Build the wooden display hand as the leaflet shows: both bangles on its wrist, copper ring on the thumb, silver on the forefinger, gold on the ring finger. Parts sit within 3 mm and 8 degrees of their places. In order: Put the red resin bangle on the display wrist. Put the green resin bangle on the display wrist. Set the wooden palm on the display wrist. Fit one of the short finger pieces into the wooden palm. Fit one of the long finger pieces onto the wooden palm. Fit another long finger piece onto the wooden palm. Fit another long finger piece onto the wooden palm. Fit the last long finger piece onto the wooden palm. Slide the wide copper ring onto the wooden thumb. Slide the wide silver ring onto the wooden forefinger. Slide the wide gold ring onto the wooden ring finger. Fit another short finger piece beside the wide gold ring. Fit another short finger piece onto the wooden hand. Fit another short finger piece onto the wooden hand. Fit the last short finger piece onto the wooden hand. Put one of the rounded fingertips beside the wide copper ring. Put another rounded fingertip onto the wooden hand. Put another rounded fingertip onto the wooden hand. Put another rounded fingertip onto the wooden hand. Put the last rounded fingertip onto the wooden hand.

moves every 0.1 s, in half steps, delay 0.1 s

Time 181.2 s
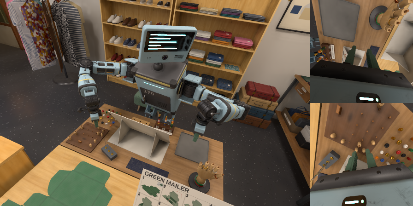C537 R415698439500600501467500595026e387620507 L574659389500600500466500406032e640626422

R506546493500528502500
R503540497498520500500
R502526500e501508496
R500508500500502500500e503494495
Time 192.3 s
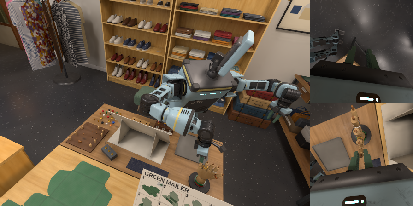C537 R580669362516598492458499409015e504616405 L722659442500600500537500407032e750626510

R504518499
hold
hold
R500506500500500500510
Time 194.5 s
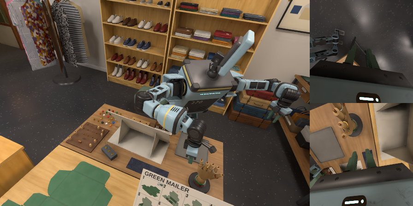C537 R563664359511599494461499408025e497615410 L722659442500600500537500407032e750625510

B500498497
B500494492
B499490486
B499486480
B498482475
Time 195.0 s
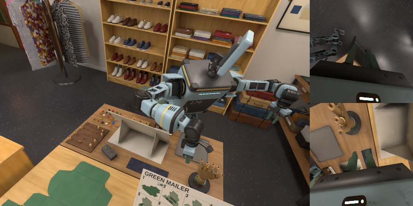C537 R558664359510599494459499409025e493615412 L719659439500600500535500406032e747625507

B498478470
B498475466
B498472462
B497469458
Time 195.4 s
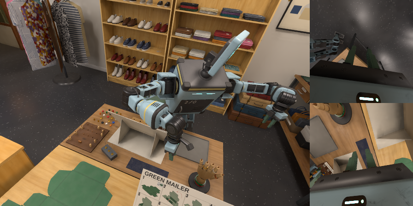C537 R536664362510599493451499413025e476615420 L703659427500600500526500404032e738625492

B496467454
B496465451
B496464450
B496463448
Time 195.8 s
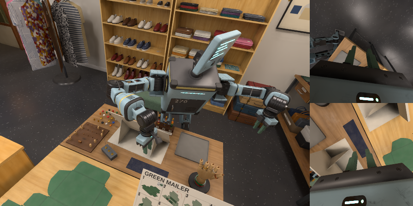C537 R502664370509599492439499421025e451615436 L677659412500600500513500401032e720625472

B496462447
B496462447
B496463448
B496463449
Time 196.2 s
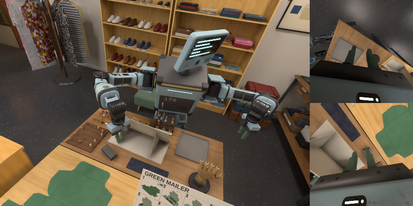C537 R465664386508599491427499431025e425615459 L644659399500600500497500400032e696625451

B496464451
B496466454
B497469456
B497471459
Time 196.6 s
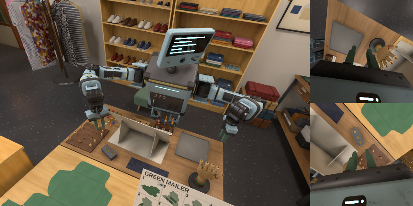C537 R432664406506599490418499443025e404615484 L611659392500600500482500402032e671625436

B497474463
B498477468
B499480473
B499484478
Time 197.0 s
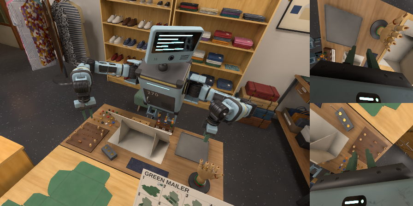C537 R410664424505599489412499453025e391615505 L587659390500600500471500404032e651625426

B499488483
B499492489
B500496495
hold
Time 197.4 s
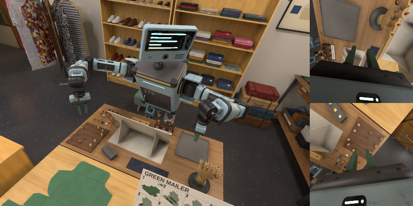C537 R401664433504599489409499457025e386615515 L575659390500600500466500406032e641625423

hold
hold
hold
hold
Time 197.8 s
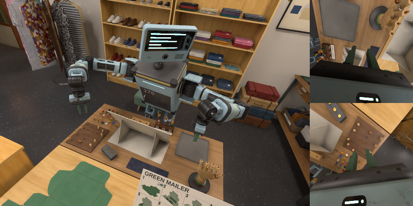C537 R401664433504599489409499458025e385615515 L575659390500600500466500406032e641625423

hold
hold
R487514495
R471530491502498500500
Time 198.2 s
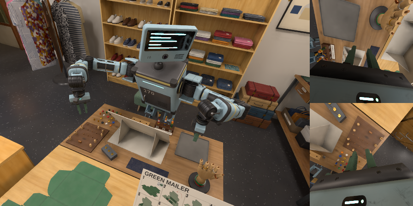C537 R400664433504599489409499458025e385615515 L574659390500600500466500406032e641625423

R453550484506498501500
R440564478505498503500
R432574476505498503500
R432576476505496503500
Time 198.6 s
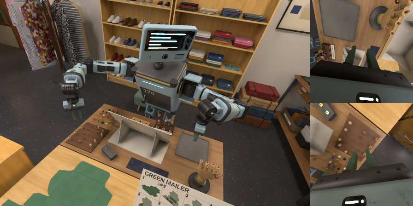C537 R389676429503600492410499456025e386619511 L574659390500600500466500406032e641625423

R434580477505496503500
R438584478505498503500
R445588480505498503500
R456586485505496503500
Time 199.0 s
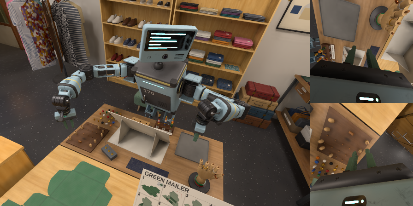C537 R375694424502600497411500454025e388627502 L574659390500600500466500406032e641625423

R473574491505498503500
R491554496
R498530500e504508491
hold
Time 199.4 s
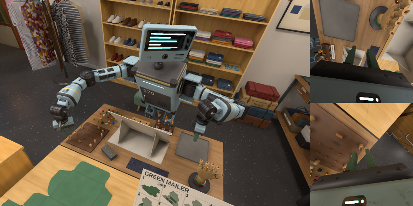C537 R370708423500600500412501453025e392635494 L574659390500600500466500406032e641625423

hold
hold
hold
R502516499500498500500
R505534497
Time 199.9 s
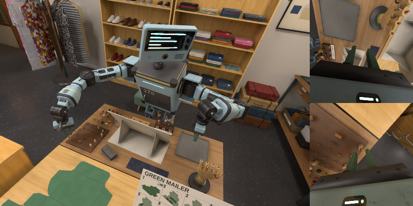C537 R370708423500600500412500453025e392635494 L574659390500600500466500406032e641626423

R505544497
R502540499
R502524500
hold
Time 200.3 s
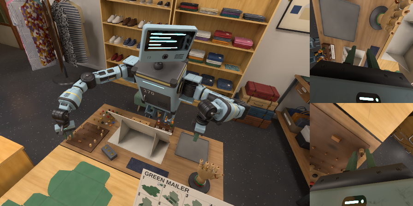C537 R371716422500600500412500453025e394639492 L574659390500600500466500406032e641626423

R500500500
hold
R500500500500500500475
R500500500
hold
